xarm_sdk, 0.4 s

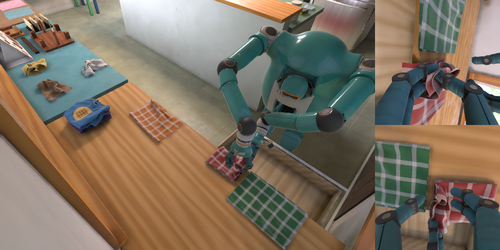R 566 -14 881, 15 8 -99, 8 -99 -7, 46, tips 0 -32 146, 12 31 147, -12 31 147. L 479 -4 831, 82 12 -56, 56 1 83, 0, tips 0 3 142, 12 -7 144, -12 -4 145. Base. Camera 1119 162 1761, -51 -43 -74, -65 76 0
right.set_servo_cartesian([566.2, -14.1, 881.1, -175.8, -8.9, 3.9])
right.set_gripper_position(308)
right.move_thumb(0.0, -31.9, 146.0)
right.move_index(11.5, 30.7, 147.1)
right.move_middle(-11.5, 31.2, 146.9)
left.set_servo_cartesian([478.8, -4.1, 830.6, 124.2, -3.5, 96.2])
left.set_gripper_position(0)
left.move_thumb(0.0, 3.5, 141.7)
left.move_index(11.5, -6.7, 144.3)
left.move_middle(-11.5, -3.9, 144.6)
base.move(0.0, 0.0, 0.0)

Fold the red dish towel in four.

right.set_servo_cartesian([566.1, -8.9, 873.2, -174.6, -8.1, -5.6])
right.set_gripper_position(320)
right.move_thumb(0.0, -32.9, 146.0)
right.move_index(11.5, 31.3, 147.0)
right.move_middle(-11.5, 31.5, 146.9)
left.set_servo_cartesian([479.1, -4.5, 830.8, 124.2, -3.4, 96.2])
left.move_thumb(0.0, -16.5, 128.8)
left.move_index(11.5, 10.9, 135.1)
left.move_middle(-11.5, 12.5, 134.6)
base.move(0.0, -0.1, 0.0)
